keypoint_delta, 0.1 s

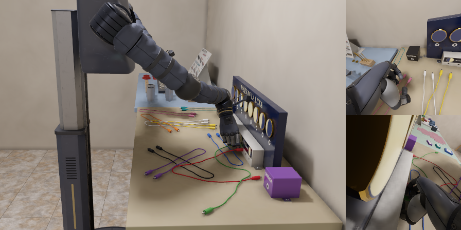R 281 545 1336, 27 96 6, -4 7 -100, 10, tips 16 29 106, 18 65 106, 6 44 72, -10 40 62, -22 39 55. L 45 394 1733, 24 94 -25, -72 0 -69, 12, tips 17 -28 106, 18 -66 108, 6 -43 74, -10 -40 66, -21 -39 60. Base. Camera 558, 1 30 96, 100 -2 0

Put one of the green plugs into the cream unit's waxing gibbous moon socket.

R500500498500500505499500496t501500500i499503501m500500502r500499503l500499503 L500500499497500498503500504t500501501i500500500m500500500l500500500 B500500500
